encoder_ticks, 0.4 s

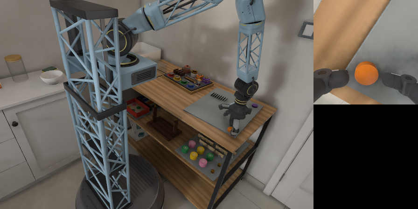R joints 51 57 8 108 -24 16 -58, 490 -423 802, 1 0 -100, 83 56 0, 48, tips 0 -37 158, 30 122 159, 0 34 160, -30 122 159. Torso joints 635. Base. Camera -413 -721 1499, 59 59 -55, 73 -68 5
2627,2697,2135,3282,1777,2225,1392,48,0,-37,158,30,122,159,0,34,160,-30,122,159,635,0,0,2048

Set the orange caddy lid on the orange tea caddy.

2622,2710,2130,3276,1775,2216,1395,48,0,-37,158,30,125,156,0,35,160,-30,126,155,635,0,0,2048
